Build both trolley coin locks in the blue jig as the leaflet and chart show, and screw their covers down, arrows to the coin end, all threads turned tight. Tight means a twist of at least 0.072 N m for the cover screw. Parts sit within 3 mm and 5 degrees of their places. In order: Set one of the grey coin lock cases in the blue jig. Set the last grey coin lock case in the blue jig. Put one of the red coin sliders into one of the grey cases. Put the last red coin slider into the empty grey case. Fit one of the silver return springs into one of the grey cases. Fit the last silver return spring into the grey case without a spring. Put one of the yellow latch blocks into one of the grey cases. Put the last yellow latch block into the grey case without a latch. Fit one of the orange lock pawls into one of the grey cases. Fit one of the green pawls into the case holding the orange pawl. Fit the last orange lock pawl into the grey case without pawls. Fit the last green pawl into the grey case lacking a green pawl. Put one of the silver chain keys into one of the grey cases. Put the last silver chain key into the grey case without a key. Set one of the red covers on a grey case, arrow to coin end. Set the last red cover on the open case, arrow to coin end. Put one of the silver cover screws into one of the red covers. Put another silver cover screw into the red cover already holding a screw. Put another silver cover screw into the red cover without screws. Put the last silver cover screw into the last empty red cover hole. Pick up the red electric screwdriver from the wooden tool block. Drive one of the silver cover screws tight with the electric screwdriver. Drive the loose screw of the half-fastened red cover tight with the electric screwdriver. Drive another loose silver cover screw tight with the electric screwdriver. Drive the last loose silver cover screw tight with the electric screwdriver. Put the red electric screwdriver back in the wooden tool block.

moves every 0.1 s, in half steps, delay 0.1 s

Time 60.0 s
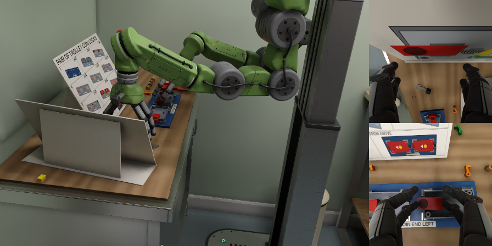C524 R483632630448585506513500599048t518468647i518532647m482533646r482466647e590594638 L464620514500600500404500529126t518574647i518426647m482426647r482574647e535583531

hold
Rr500526493
R502498502496498501500t500506500i500494500m500494500r500507499
R502496504490494503500t500511500i500489500m500499500r500502499
R505496507486494504500t500512500i500488500m500500501r500501500e510512497
R507496507484494504500t500500499i500499499m500497499r500504499
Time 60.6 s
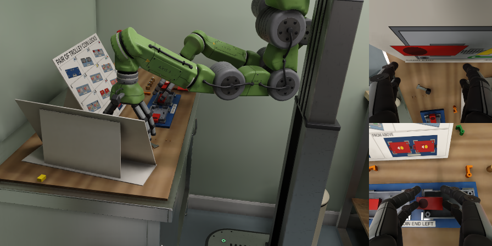C524 R483632631447585502511505599034t518476647i518526647m482533647r482466647e591594638 L464620514500600500404500529126t518574647i518426647m482426647r482574647e535583531

R505500507486496504500t500500498i500497498m500490498r500511498
R503504506t500504497i500491496m500482496r500518496
R504508503498500502500t500510496i500485494m500478494r500523494
R508506499t500508498i500488496
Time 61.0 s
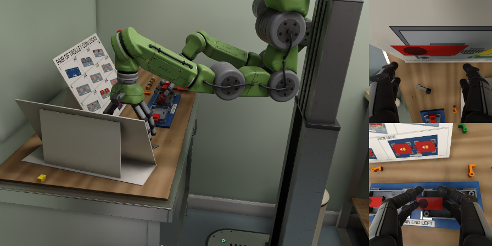C524 R484632632446584494508512599018t518482644i518515643m482532646r482466647e593597638 L464620514500600500404500529126t518574647i518426647m482426647r482574647e535584531

R506506499499500494500
R498504502497500480500i500498500m500479495
R494506503497500474500
R492508501497500480500
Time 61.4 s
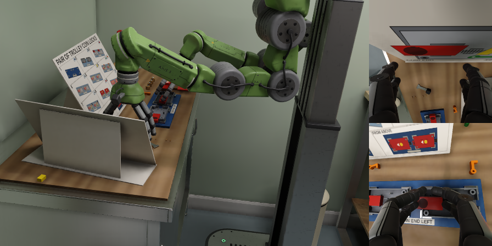C524 R484634632455589493509513599007t518486643i518509641m482532646r482466647e587595637 L464620514500600500404500529126t518574647i518426647m482426647r482574647e535584531

R496510501498500488500
R500506500
R502502502 L504498501
hold
